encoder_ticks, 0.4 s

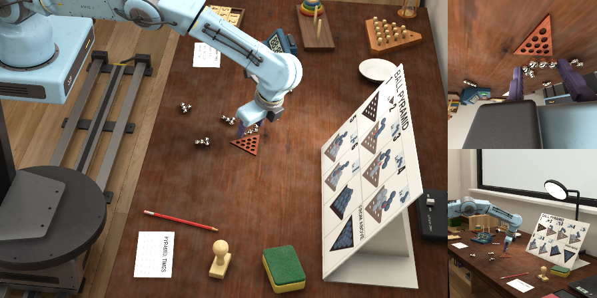R joints 22 72 16 46 -34 94 0, 689 -160 57, -22 23 -95, -67 -74 -2, 52. Torso joints 503. Base. Camera 756 -1599 1179, -8 76 -64, 99 12 2
2304,2871,2231,2573,1658,3118,2052,52,503,0,0,2048

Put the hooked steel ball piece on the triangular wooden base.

2296,2897,2227,2576,1667,3085,2072,42,503,0,0,2048
